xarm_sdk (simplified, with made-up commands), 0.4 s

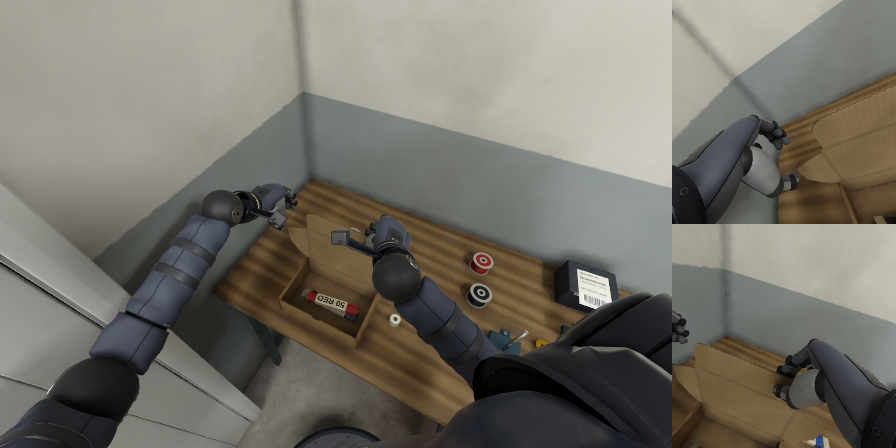R 458 -263 267, 48 8 -88, 60 -76 26, 0, tips 15 37 124, 24 53 126, 7 51 125, -9 40 66, -21 39 59. L 626 -120 243, 10 -24 -96, -72 65 -24, 44, tips 15 -17 124, 23 -76 125, 6 -76 125, -10 -40 66, -22 -39 59. Base. Head -24 50. Camera 120 -31 803, 59 -26 -77, -41 -91 0
right.set_servo_cartesian([458.1, -263.0, 266.6, 163.4, -23.9, 45.3])
right.set_gripper_position(2)
right.move_thumb(15.4, 36.7, 124.5)
right.move_index(24.0, 52.5, 126.0)
right.move_middle(6.5, 51.2, 125.4)
right.move_ring(-9.5, 40.4, 65.8)
right.move_little(-21.4, 38.8, 59.4)
left.set_servo_cartesian([625.5, -119.8, 242.8, -166.2, -6.5, -133.7])
left.set_gripper_position(388)
left.move_thumb(15.2, -17.4, 124.3)
left.move_index(23.5, -76.0, 125.1)
left.move_middle(6.4, -76.3, 125.2)
left.move_ring(-9.7, -39.9, 66.0)
left.move_little(-21.7, -38.7, 59.3)
base.move(0.0, 0.0, 0.0)
head.move(-24.1, 49.9)

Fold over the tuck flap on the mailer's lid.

right.set_servo_cartesian([453.2, -256.3, 263.6, 155.1, -22.4, 48.6])
right.set_gripper_position(0)
right.move_thumb(16.4, 48.7, 120.5)
right.move_index(22.0, 45.3, 123.7)
right.move_middle(5.7, 46.6, 122.9)
right.move_ring(-10.4, 40.4, 60.6)
right.move_little(-19.9, 38.8, 54.3)
left.set_servo_cartesian([625.6, -119.9, 242.7, -166.2, -6.5, -133.7])
left.set_gripper_position(385)
left.move_thumb(15.3, -17.1, 124.3)
left.move_ring(-9.7, -39.9, 65.8)
left.move_little(-21.5, -38.7, 59.4)
